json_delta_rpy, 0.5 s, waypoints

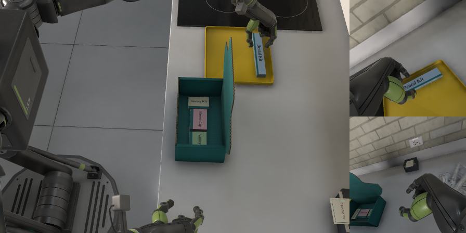R 509 -341 193, 17 80 -57, 98 -21 0, 24, tips 15 20 124, 15 74 126, 6 43 74, -10 40 66, -21 39 60. L 726 276 59, -1 -18 -98, -100 -2 1, 21, tips 15 -22 124, 15 -72 125, 6 -44 75, -10 -40 66, -21 -39 60. Base. Camera 506 -711 1023, -2 58 -81, 100 5 0

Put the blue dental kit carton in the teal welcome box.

{"right": {"position": {"x": -0.3, "y": -0.2, "z": 0.1}, "thumb": {"thumb_x": 0.1, "thumb_y": -0.3, "thumb_z": 0.0}, "index": {"index_x": -0.2, "index_y": 0.1, "index_z": 0.0}, "middle": {"middle_x": -0.2, "middle_y": -0.3, "middle_z": 0.5}, "ring": {"ring_x": 0.0, "ring_y": -0.5, "ring_z": -0.8}, "little": {"little_x": -0.2, "little_y": 0.0, "little_z": -0.4}}, "left": {"position": {"x": 7.0, "y": 1.0, "z": -22.3}, "rotation": {"roll": 0.5, "pitch": -0.3, "yaw": 0.0}, "grip": 0.21, "thumb": {"thumb_x": 0.0, "thumb_y": 1.2, "thumb_z": 0.0}, "index": {"index_x": -0.6, "index_y": -0.2, "index_z": -0.2}, "middle": {"middle_x": -0.1, "middle_y": -0.1, "middle_z": -0.2}, "ring": {"ring_x": 0.0, "ring_y": 0.0, "ring_z": -0.3}, "little": {"little_x": 0.3, "little_y": 0.0, "little_z": 0.3}}, "base": {"forward": -0.1, "left": -0.8, "turn_left": 0.0}}
